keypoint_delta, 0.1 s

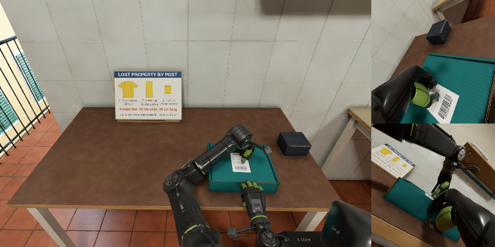R 231 724 503, -1 64 77, 1 -77 64, 25, tips 15 27 124, 21 67 125, 4 67 126, -13 67 121, -28 69 109. L 264 682 643, -6 100 -1, -62 -5 -78, 18, tips 15 -31 124, 21 -64 125, 4 -63 125, -13 -64 122, -28 -66 109. Base. Camera 1572, 0 60 80, 100 1 0

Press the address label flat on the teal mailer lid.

R500500500500503497500497503t500500500m500500500r500500500l500500500 L499504488494500493500501500t500500500i500501500m500500500r500500500l500501500 B500500500
